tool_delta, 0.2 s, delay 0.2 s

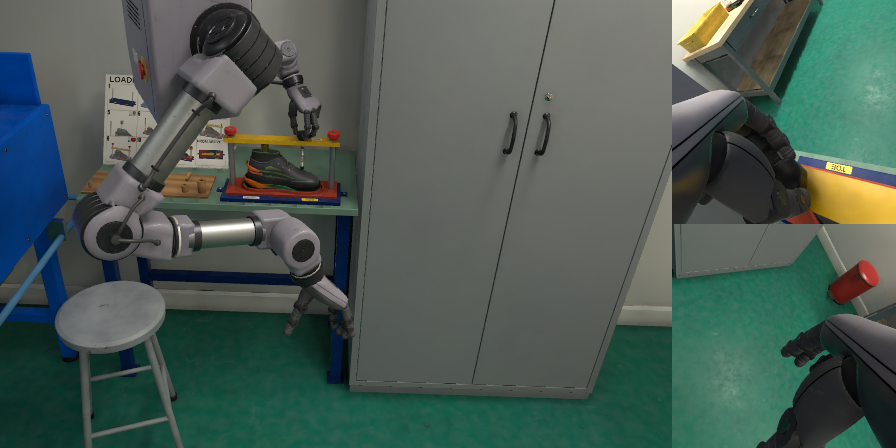R -12 809 944, -22 96 -20, 84 29 47, 96, tips 15 -12 123, 26 105 124, 5 106 125, -16 106 122, -40 102 103. L -73 704 1707, 0 100 0, -70 -1 72, 30, tips 19 -24 124, 22 -67 125, 5 -70 125, -12 -43 55, -28 -40 51. Base. Camera 1691, 2 51 86, 100 -4 0

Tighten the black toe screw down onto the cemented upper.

R500501500t500500500i500500500 L498499499500500500510t498507499i501492500m500493500r500501503l500501502 B500500500
